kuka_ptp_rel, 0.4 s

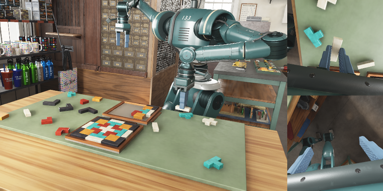R joints -18 121 29 132 -63 76 -129, 316 -271 277, 0 0 -100, 0 -100 0, 110. L joints 42 81 -61 132 -108 81 -7, 304 319 86, 0 1 -100, 84 54 1, 19. Torso joints 438. Base. Camera 927 1046 403, -49 -82 -29, -87 49 5

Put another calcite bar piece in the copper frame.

R: PTP_REL {A1 0.10, A2 -0.01, A3 0.04, A4 0.00, A5 0.08, A6 0.09, A7 0.00}
L: PTP_REL {A1 5.16, A2 -24.33, A3 -1.88, A4 -5.40, A5 -5.83, A6 13.67, A7 15.59}
L: GRIP(14.8)
